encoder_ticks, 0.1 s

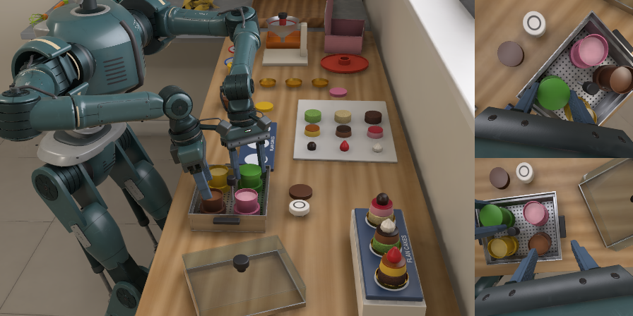R joints 109 58 -110 109 -88 70 23, 481 -250 123, 22 11 -97, 46 -89 1, 65. L joints 95 2 -103 75 -89 67 33, 510 -84 71, 18 -16 -97, -65 -76 0, 57. Torso joints 379. Base. Camera 1038 -1208 838, -38 77 -51, 90 43 -4
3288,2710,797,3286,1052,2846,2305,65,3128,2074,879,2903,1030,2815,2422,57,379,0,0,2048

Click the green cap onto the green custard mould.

3287,2709,797,3284,1052,2845,2304,66,3121,2072,875,2897,1026,2809,2420,47,379,0,0,2048
